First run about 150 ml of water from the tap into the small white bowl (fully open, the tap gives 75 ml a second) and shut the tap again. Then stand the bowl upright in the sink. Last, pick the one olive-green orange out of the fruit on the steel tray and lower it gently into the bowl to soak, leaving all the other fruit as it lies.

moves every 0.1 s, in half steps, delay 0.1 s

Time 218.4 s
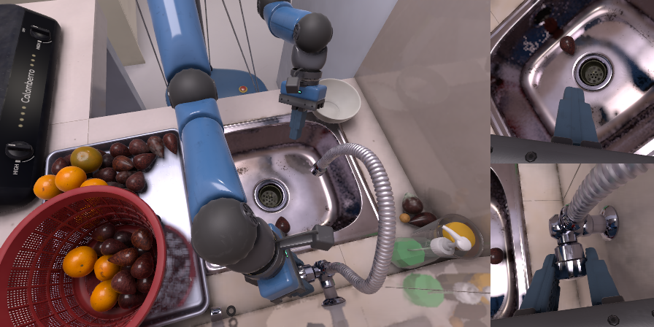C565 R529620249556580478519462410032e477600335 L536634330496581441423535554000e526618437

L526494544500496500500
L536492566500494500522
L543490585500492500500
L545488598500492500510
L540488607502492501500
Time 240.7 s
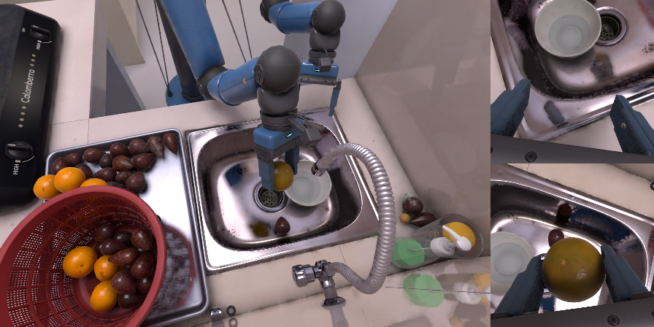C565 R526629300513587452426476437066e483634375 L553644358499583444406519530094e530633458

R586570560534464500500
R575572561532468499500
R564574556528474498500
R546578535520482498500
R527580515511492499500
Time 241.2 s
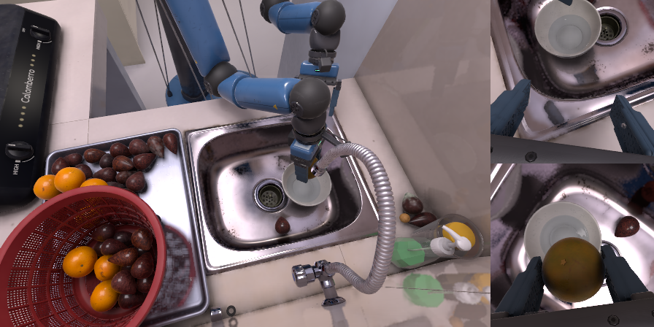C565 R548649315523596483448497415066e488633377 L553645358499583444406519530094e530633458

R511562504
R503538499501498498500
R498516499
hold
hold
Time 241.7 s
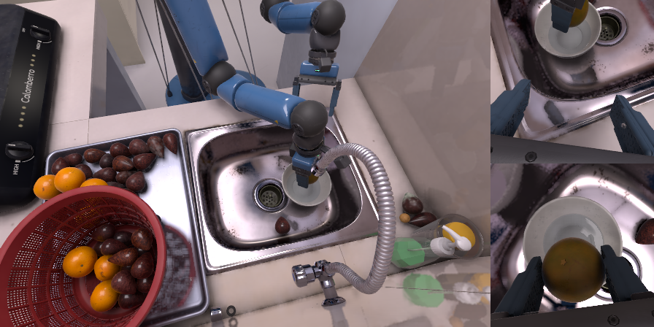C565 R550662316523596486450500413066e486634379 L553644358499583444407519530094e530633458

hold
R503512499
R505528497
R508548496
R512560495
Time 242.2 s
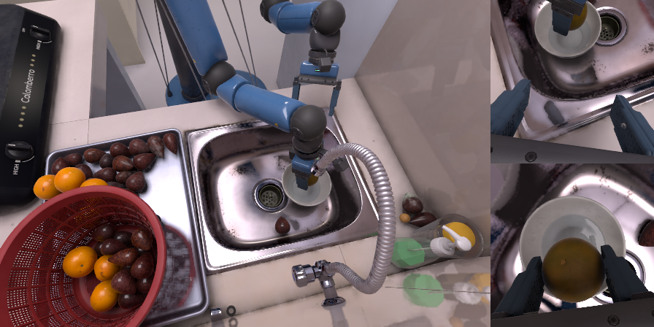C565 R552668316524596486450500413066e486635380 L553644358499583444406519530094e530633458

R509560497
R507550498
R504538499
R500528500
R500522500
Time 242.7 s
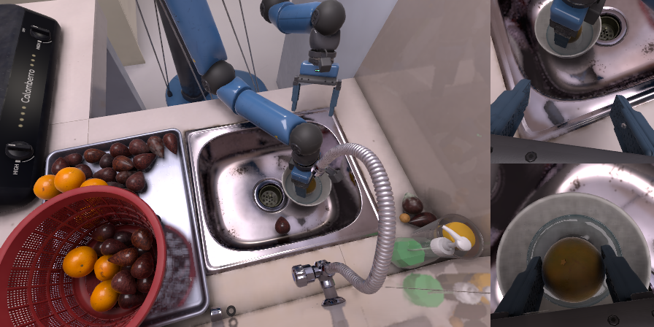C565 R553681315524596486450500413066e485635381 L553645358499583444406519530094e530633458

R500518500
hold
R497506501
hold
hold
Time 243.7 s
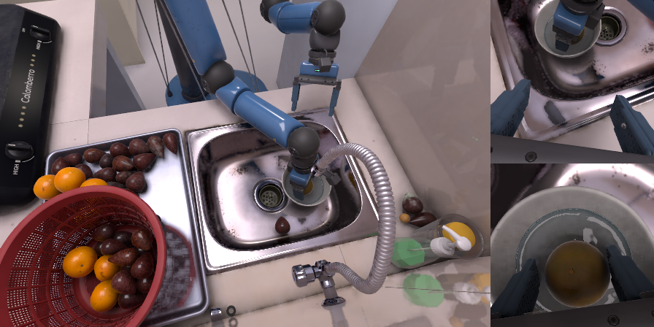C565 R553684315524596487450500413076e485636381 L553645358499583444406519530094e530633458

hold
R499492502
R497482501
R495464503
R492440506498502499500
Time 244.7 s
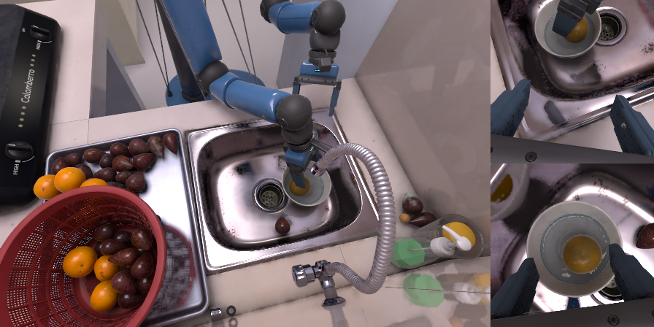C565 R549657317537590478450500413088e481638384 L553645358499583444407519530094e530633458

R485416508485500474500
R490438505490500480500
R494460505493500487500
R497478501
R500492500499500497500
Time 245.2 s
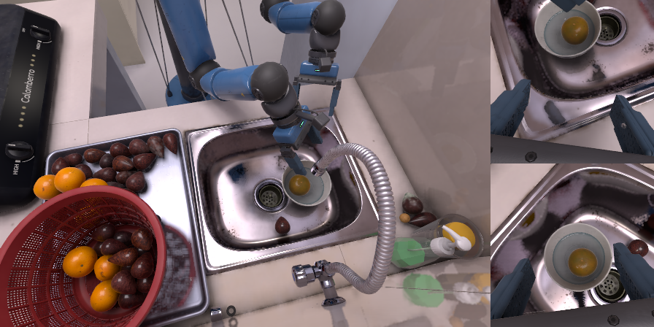C565 R546639319552579469450500414092e475640388 L553644358499583444407519530094e530633458

hold
hold
hold
hold
hold
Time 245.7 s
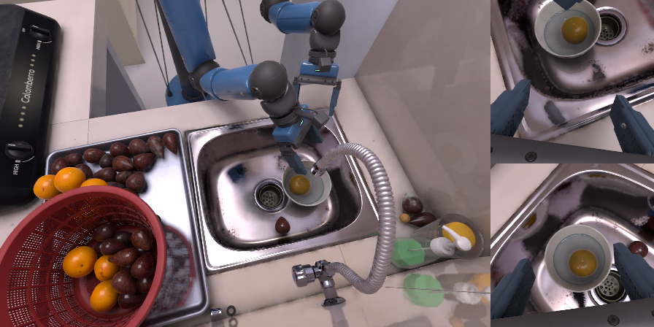C565 R546639319553579469450500414092e475640388 L553644358499583444407519530094e530633458

hold
hold
hold
hold
hold
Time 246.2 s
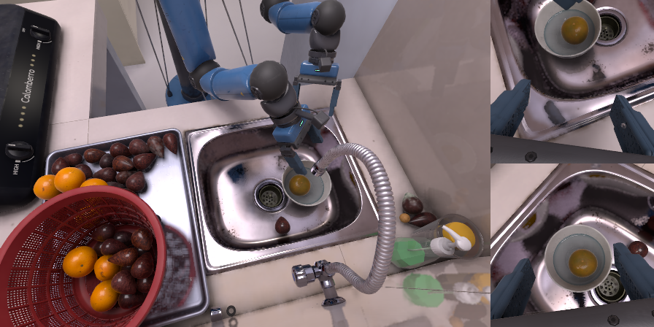C565 R546639319553579469450500414092e475640388 L553644358499583444407519530094e530633458

hold
hold
hold
hold
hold
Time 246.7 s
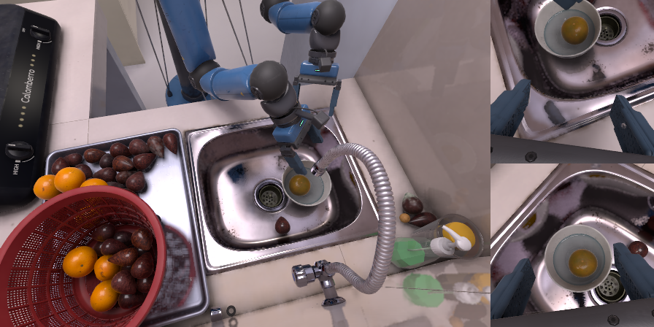C565 R546639319553579469450500414092e475640388 L553644358499583444407519530094e530633458

done
